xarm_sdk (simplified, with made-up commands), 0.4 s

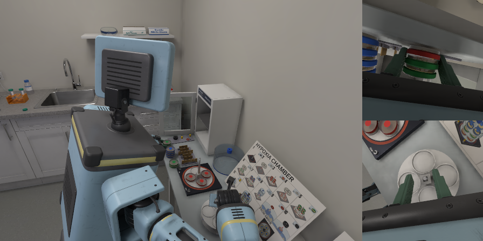R 394 -238 114, 36 45 -81, 76 -65 -2, 37. L 459 379 18, 86 -15 -49, 16 99 -2, 58. Base. Camera -72 -628 850, 47 74 -49, 85 -53 2
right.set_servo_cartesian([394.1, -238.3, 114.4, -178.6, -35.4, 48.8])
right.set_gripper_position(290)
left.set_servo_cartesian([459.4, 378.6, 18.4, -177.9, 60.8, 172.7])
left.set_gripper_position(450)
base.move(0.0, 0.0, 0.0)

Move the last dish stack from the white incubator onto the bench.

right.set_servo_cartesian([394.0, -238.3, 114.7, -178.6, -35.4, 48.8])
left.set_servo_cartesian([459.4, 378.6, 18.4, -177.7, 60.7, 172.8])
left.set_gripper_position(559)
